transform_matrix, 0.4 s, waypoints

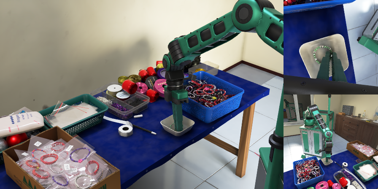R 758 406 569, -23 -9 -97, -90 -36 24, 7. Camera -621 516 1509, 87 2 -49, 2 -100 -1
matrix: 0.371 -0.901 -0.226 0.758 -0.929 -0.359 -0.093 0.406 0.003 0.244 -0.970 0.569; gripper: 0.007

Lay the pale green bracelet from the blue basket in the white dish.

matrix: 0.371 -0.901 -0.225 0.757 -0.929 -0.359 -0.093 0.406 0.003 0.244 -0.970 0.569; gripper: 0.013
